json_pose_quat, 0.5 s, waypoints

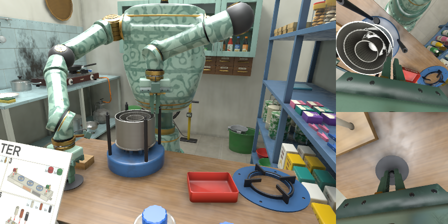R 503 -247 23, 0 -2 -100, 24 97 -2, 14. L 311 13 224, 0 0 -100, -27 96 0, 8. Base. Camera 1066 169 463, -94 -13 -30, -14 99 2
{"right": {"position": [0.503, -0.247, 0.023], "rotation": [0.000, -0.123, -0.992, 0.008], "gripper": 0.014}, "left": {"position": [0.311, 0.013, 0.224], "rotation": [0.001, 0.135, -0.991, 0.001], "gripper": 0.008}, "base": [0.000, 0.000, 0.000]}

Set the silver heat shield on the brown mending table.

{"right": {"position": [0.503, -0.247, 0.024], "gripper": 0.007}, "left": {"position": [0.311, 0.014, 0.195], "rotation": [-0.002, 0.131, -0.991, -0.001], "gripper": 0.009}}
